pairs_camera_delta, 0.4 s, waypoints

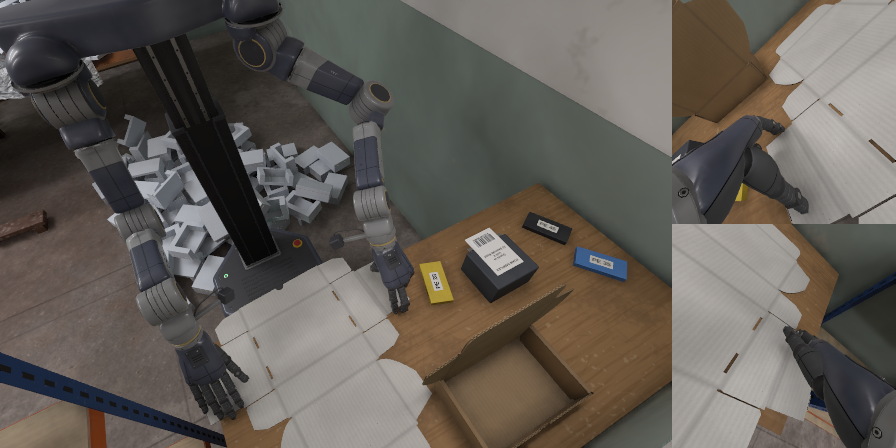R -255 314 784, -3 42 91, 46 81 -36, 30, tips 56 104 74, 27 143 97, 4 155 100, -17 145 98, -39 121 88. L 122 156 857, 3 53 85, -46 -75 48, 96, tips 15 12 123, 24 -106 124, 8 -111 124, -10 -40 66, -21 -39 59. Base. Camera 1643, -8 -60 -79

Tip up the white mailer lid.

R: position x=-8 y=-33 z=+28 rotation rx=+0.8 ry=-0.5 rz=+0.1 grip=-3 thumb thumb_x=+0 thumb_y=+0 thumb_z=+0 index index_x=+0 index_y=+0 index_z=+0 middle middle_x=+0 middle_y=-5 middle_z=+5 ring ring_x=+0 ring_y=+0 ring_z=+0 little little_x=+0 little_y=+2 little_z=-3 | L: position x=-2 y=-21 z=+23 rotation rx=+1.7 ry=-1.0 rz=+0.2 grip=-8 thumb thumb_x=+0 thumb_y=+0 thumb_z=+0 index index_x=+0 index_y=+0 index_z=+0 middle middle_x=-2 middle_y=+14 middle_z=+3 ring ring_x=+0 ring_y=+0 ring_z=+0 little little_x=+1 little_y=+0 little_z=+1 | base forward=+0 left=+0 turn_left=+0.0
